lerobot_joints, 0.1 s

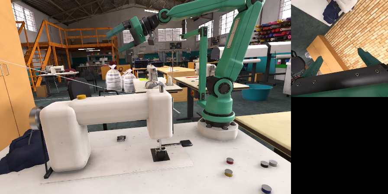R joints 6 -22 123 13 -152, 436 -45 1186, 91 -9 -40, 27 86 42, 110. Camera 390 651 1121, -9 -97 -24, -99 11 -6
{"j1.pos": 5.9, "j2.pos": -22.4, "j3.pos": 122.6, "j4.pos": 13.3, "j5.pos": -152.5, "grip.pos": 100}

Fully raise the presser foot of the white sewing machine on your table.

{"j1.pos": 5.0, "j2.pos": -25.6, "j3.pos": 124.8, "j4.pos": 19.0, "j5.pos": -138.7, "grip.pos": 100}
